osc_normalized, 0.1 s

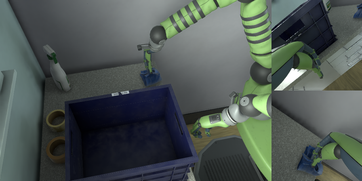R 556 -430 986, 1 29 -96, 7 -95 -29, 3, tips 14 27 147, 23 43 144, 6 47 143. L 419 -20 994, 0 0 -100, -98 18 0, 21, tips 15 -23 147, 23 -59 144, 6 -59 143. Camera 765 387 1885, -10 -61 -79, -98 19 -3

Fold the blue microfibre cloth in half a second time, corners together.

[-0.002, -0.041, -0.039, 0.018, 0.004, 0.007, 1.00, 0.000, 0.000, 0.000, 0.000, 0.000, 0.000, 0.000, 0.000, 0.000, 0.000, 0.000, 0.000, 0.000, 0.000, 0.000, 0.64, 0.000, 0.000, 0.000, 0.000, 0.000, 0.000, 0.000, 0.000, 0.000]
